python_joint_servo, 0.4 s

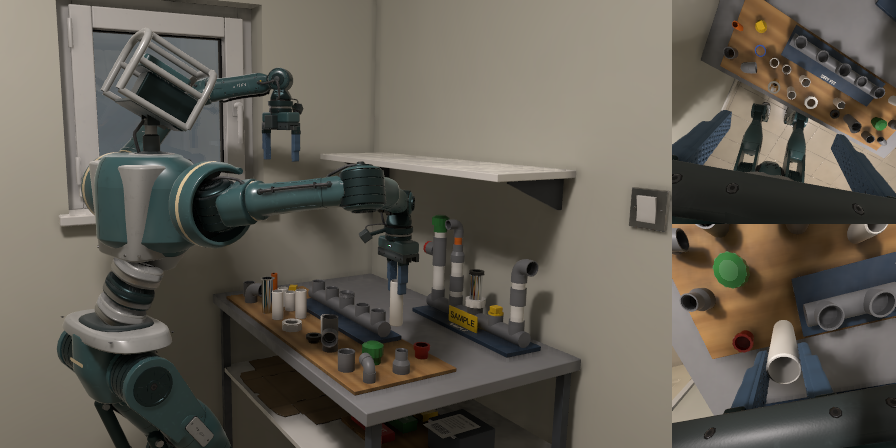R joints 112 64 -122 96 -81 77 -134, 462 -374 163, 1 1 -100, 29 96 1, 31. L joints 138 11 -112 70 -42 98 -127, 447 40 462, 0 0 -100, 0 -100 0, 110. Torso joints 372. Base. Camera -699 -1314 568, 70 69 -17, 70 -71 1
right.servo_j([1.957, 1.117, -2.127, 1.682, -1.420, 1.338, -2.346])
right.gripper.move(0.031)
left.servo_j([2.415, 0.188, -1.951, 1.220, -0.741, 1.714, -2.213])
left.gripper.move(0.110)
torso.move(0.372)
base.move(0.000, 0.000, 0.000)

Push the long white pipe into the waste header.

right.servo_j([2.029, 0.910, -2.051, 1.658, -1.300, 1.434, -2.185])
right.gripper.move(0.000)
left.servo_j([2.415, 0.188, -1.951, 1.217, -0.741, 1.715, -2.214])
